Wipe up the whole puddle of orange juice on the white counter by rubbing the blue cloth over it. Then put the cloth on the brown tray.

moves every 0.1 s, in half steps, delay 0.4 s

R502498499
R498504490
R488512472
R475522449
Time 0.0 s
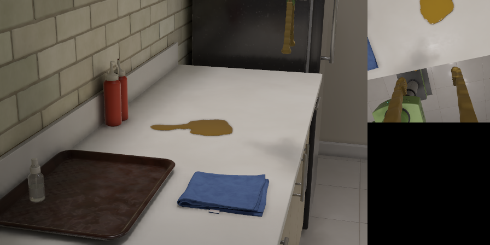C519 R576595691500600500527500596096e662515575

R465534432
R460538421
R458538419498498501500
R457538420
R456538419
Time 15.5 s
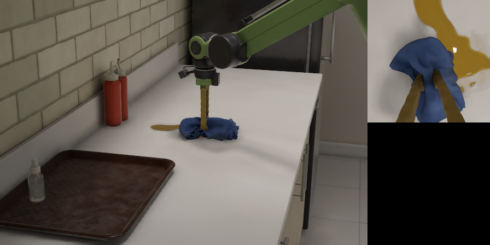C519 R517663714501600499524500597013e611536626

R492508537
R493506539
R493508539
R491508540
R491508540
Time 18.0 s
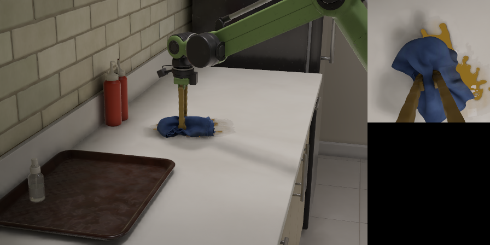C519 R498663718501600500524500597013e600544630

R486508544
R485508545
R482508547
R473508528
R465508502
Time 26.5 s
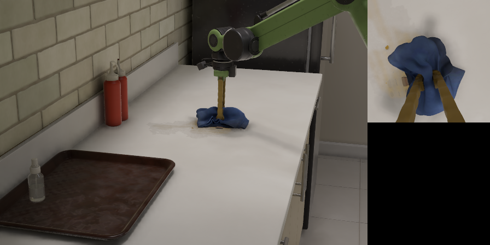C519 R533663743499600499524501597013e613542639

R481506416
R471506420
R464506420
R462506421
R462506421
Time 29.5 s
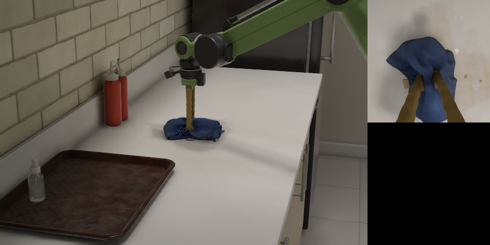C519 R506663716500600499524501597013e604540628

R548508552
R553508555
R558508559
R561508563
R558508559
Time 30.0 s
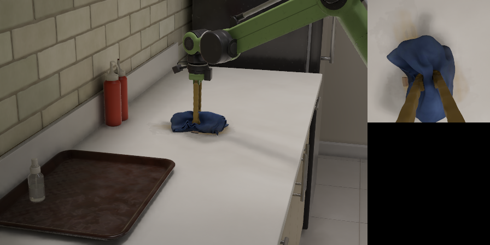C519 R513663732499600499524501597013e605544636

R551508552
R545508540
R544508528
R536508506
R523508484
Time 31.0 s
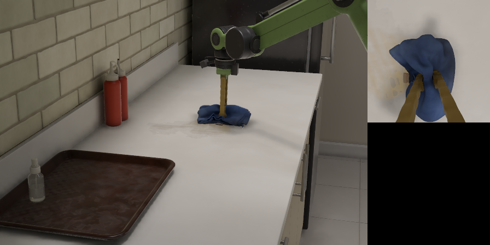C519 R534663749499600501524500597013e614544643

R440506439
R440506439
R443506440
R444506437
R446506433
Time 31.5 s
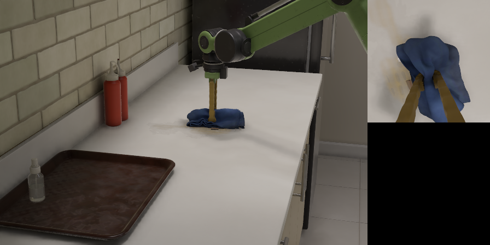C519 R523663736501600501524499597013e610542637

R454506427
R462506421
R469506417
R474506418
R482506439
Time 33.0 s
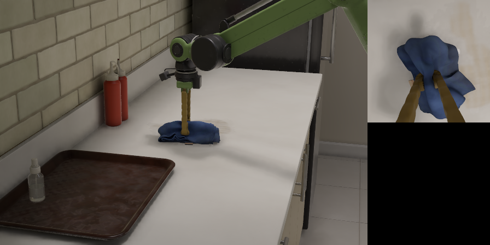C519 R502660701500600500524500597013e605537621

R494418431
R495430426
R496448435
R495468450
R499484474
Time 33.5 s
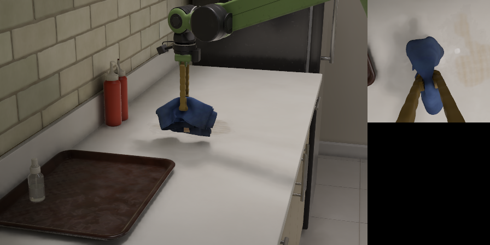C519 R501637690500600500524500597013e613529612

R501494492
hold
hold
hold
hold
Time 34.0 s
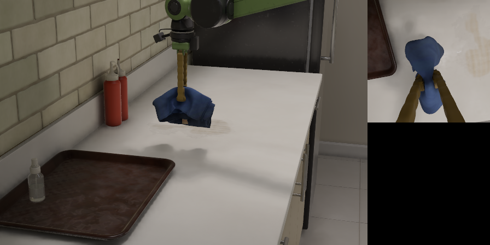C519 R499627676500600500524500597013e619525603

hold
hold
hold
hold
hold
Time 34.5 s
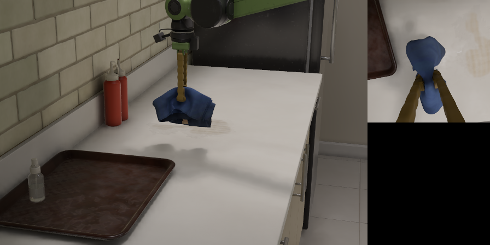C519 R499627677500600500524500597013e619525603

hold
hold
hold
hold
hold
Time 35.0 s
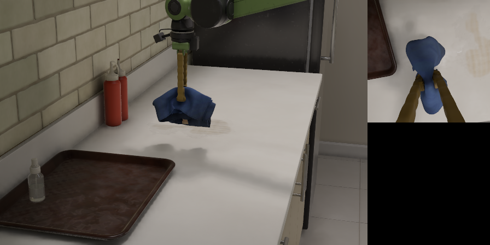C519 R499627677500600500524500597013e619525603

hold
hold
hold
R486496480
R469496458
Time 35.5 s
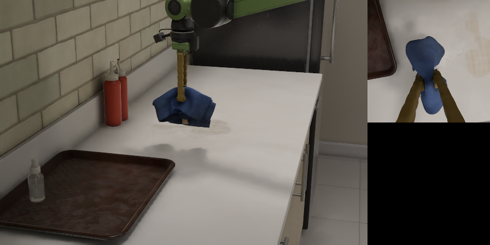C519 R499627677500600500524500597013e619525603

R449498438
R437496424
R431496419
R431496419
R433498418
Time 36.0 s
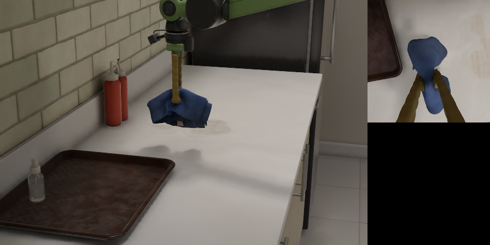C519 R494627671500600500524500597013e617525603

R432498416
R430498417
R430498417
R433502418
R434510419
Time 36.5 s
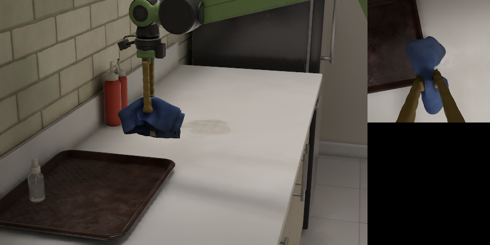C519 R475627648501600501524499597013e608528598

R439530426
R445552436
R461576454
R478590472
R490584485
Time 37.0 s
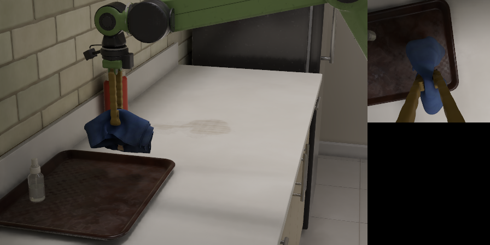C519 R454631624501600501524499597013e592536592

R498570494
R502552499
R501536502
R503516500
hold
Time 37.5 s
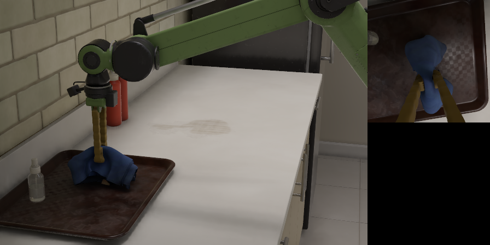C519 R447652616500600500524500597013e584542591

hold
hold
R500498500500500500525
hold
hold
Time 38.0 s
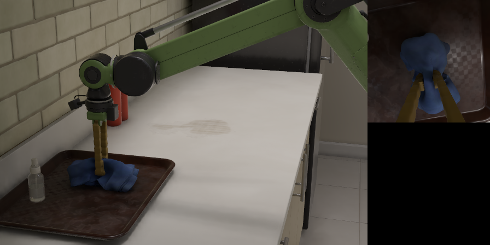C519 R447659616500600500524500597013e581544592

hold
hold
hold
R503494500500500500540
R502486499500500500540
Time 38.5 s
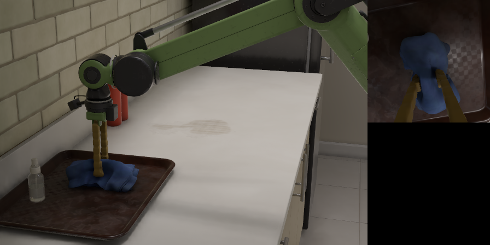C519 R447659616500600500524500597033e581545592

R502474499500500500540
R502460499500500500540
R504446499500500500540
R509432499501500502540
R512422496501500502534
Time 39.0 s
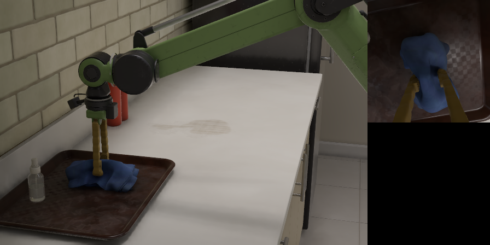C519 R447657616500600500524500597041e581544592

R523420494
R533420492
R545422488
R550430485
R545448488
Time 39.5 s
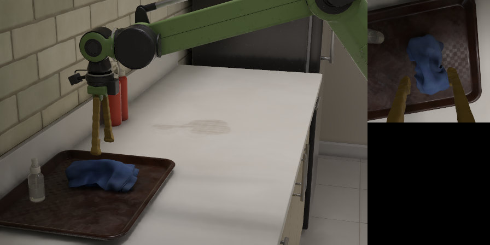C519 R449640616500600501524499597084e587540591

R535464490
R518480495
hold
hold
hold
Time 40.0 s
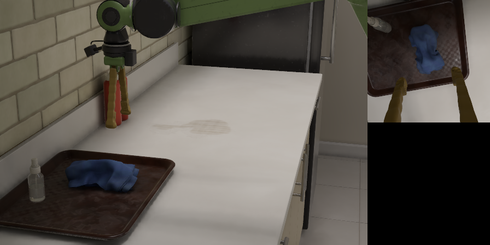C519 R460623613500600501524499597096e600531588

hold
hold
hold
hold
hold
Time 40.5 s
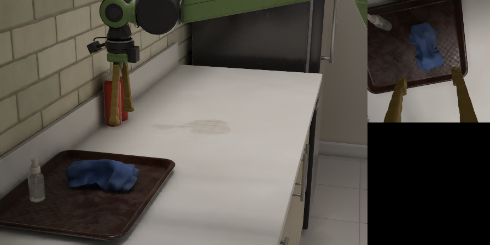C519 R462621612500600501524499597096e603530587

hold
hold
hold
hold
hold
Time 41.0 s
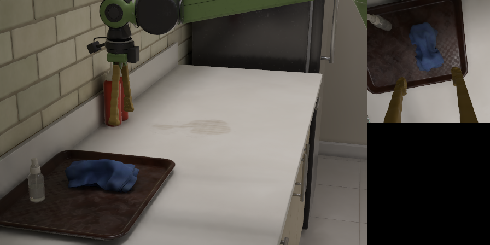C519 R462621612500600501524499597096e603530587

hold
hold
hold
hold
hold
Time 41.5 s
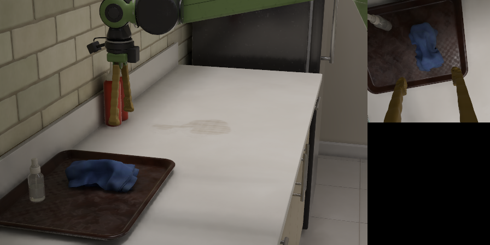C519 R462621612500600501524499597096e603530587

done
